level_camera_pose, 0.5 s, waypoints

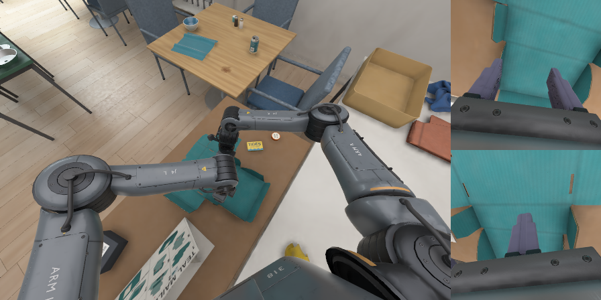R -14 717 251, -13 96 -24, 44 28 85, 0. L -5 677 107, 0 100 0, 46 0 89, 70. Base. Camera 807, 0 91 42, 100 0 0
R497679313487596476544528585000 L499669277500600500546500589070 B500500500

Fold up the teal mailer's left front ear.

R496679313 L498669277 B535516634
